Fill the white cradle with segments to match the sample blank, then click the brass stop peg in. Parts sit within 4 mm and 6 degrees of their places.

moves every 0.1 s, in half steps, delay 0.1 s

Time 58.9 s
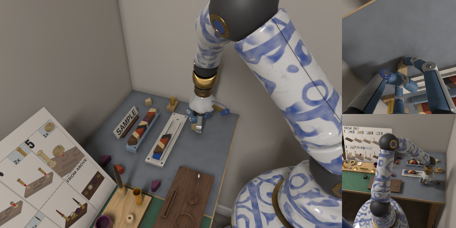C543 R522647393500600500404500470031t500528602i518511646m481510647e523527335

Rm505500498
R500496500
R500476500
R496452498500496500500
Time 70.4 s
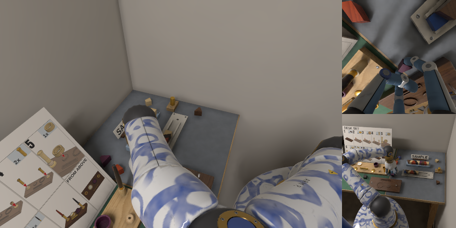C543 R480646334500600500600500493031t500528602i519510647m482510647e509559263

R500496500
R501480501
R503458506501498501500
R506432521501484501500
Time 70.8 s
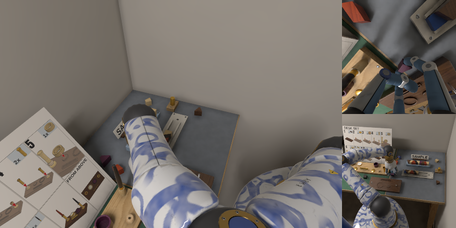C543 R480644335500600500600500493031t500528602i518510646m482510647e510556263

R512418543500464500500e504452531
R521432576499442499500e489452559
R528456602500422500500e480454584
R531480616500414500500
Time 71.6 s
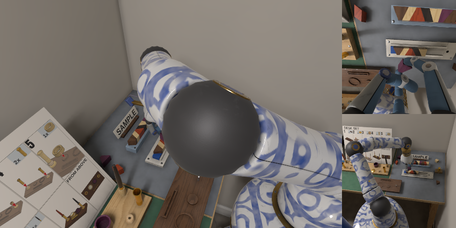C543 R489628367500600499570500571031t500528602i518510646m482510647e506541292

R523548584501450501500
R512554549503472500500
R505546520
R501526501
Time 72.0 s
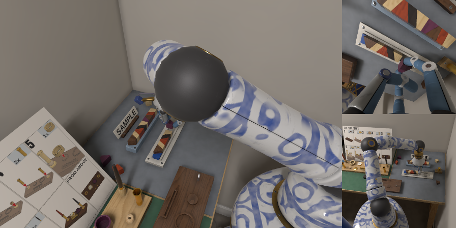C543 R494637385500600499539501592031t500528602i518510646m482510647e503543310

R501510499
hold
hold
hold
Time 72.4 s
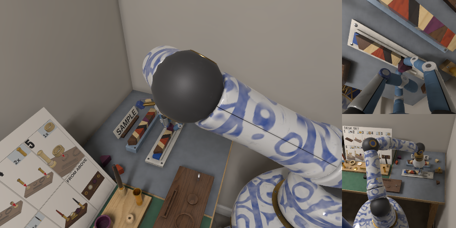C543 R494640385500600500538500593031t500528602i518510646m482510647e502544311

R500502500
R500504500500502500500
R499506499
R499508499
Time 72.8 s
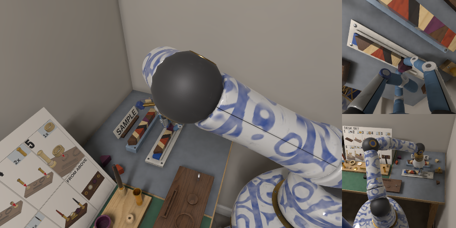C543 R494641385500600500539500592031t500528602i518510646m482510647e502545311

R499510499
R499510499
R500508497
R500508497
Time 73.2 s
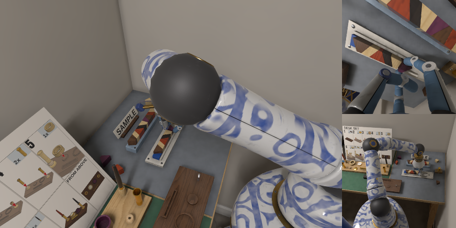C543 R494643384500600500539500592031t500528602i518510646m482510647e501546311

Re496508498
R499502499
R497500497
R499500496
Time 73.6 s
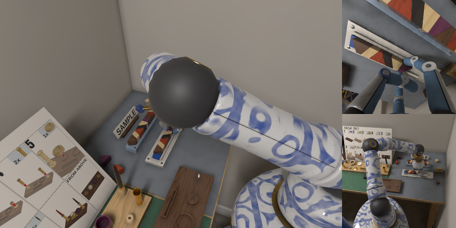C543 R494644384500600500539500592031t500528602i518510646m482510647e501547310

hold
hold
hold
Ri516509499m485509500
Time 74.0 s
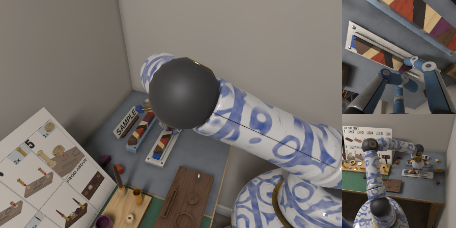C543 R494644384500600500539500592031t500528602i518510646m482510647e501547310

Ri514508498m485509499
Ri515508498m485509498
Ri506504500m494503499
Ri500500501m501500500
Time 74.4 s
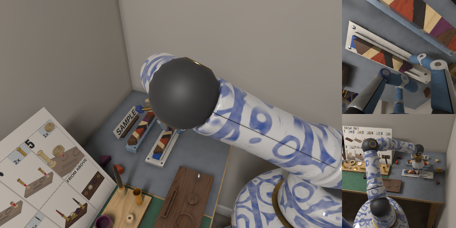C543 R494644384500600500539500592054t500528602i533519645m467519646e501547310

Ri497499502m503498501
hold
Rm502499500
hold
Ri499499500
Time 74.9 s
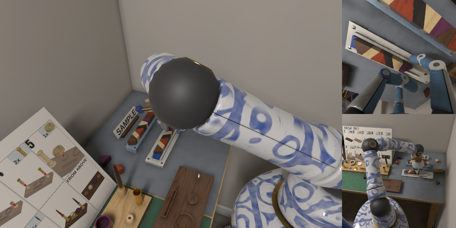C543 R494644384500600500539500592049t500528602i530517647m470517647e501547310

hold
hold
R503474503
R510448507497492500500
R526438522496460501500
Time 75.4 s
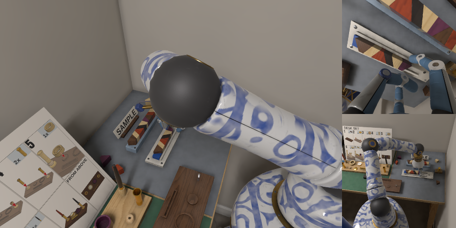C543 R494639384500600500537500593049t500528602i530517647m470517647e503544310

R541446538493426501500e531460548
R548462549492406500500e530468565
R552478550490398498500e530478571
R553490552490396495500e525488569
